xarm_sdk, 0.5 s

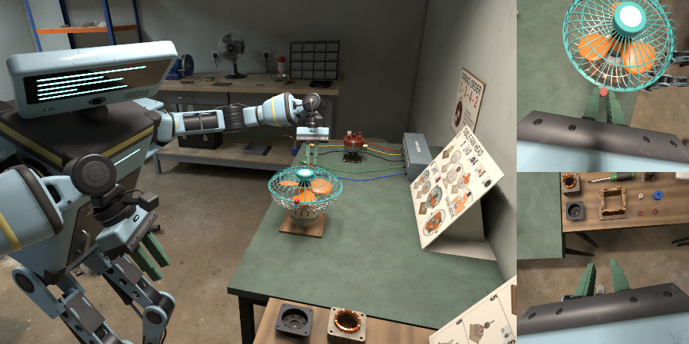R 439 -270 1040, 42 8 -90, 17 -98 -1, 27. L 610 422 971, 7 -51 -86, -99 -13 -1, 13. Base. Camera 783 -693 1467, -29 86 -43, 95 30 -4
right.set_servo_cartesian([439.0, -269.5, 1039.6, -179.4, -25.2, 9.7])
right.set_gripper_position(208)
left.set_servo_cartesian([609.8, 421.8, 971.2, -179.6, -30.7, -82.8])
left.set_gripper_position(102)
base.move(0.0, 0.0, 0.0)

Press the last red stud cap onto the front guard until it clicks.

right.set_servo_cartesian([439.6, -269.2, 1040.0, -179.5, -25.2, 9.7])
left.set_servo_cartesian([609.9, 421.7, 975.3, -179.9, -30.2, -82.6])
left.set_gripper_position(0)
base.move(0.3, 0.2, 0.0)
